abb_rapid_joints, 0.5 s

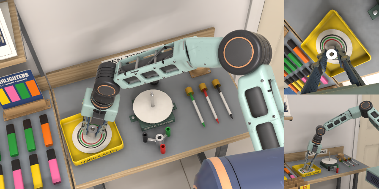R joints 4 59 56 94 -55 42 89, 507 367 43, 9 28 -96, -31 -90 -29, 27. Torso joints 310. Base. Camera -150 302 1159, 55 -8 -83, -23 -97 -6
MoveAbsJ [4.0,59.1,56.0,93.7,-55.4,42.1,88.9], vmax, fine, tool0;
g_MoveTo 27.1;
Set_torso [309.7];
Set_base [0.0,0.0,0.0];

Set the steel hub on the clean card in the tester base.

MoveAbsJ [-3.2,58.9,55.6,82.9,-50.5,58.1,86.0], vmax, fine, tool0;
g_MoveTo 18.7;
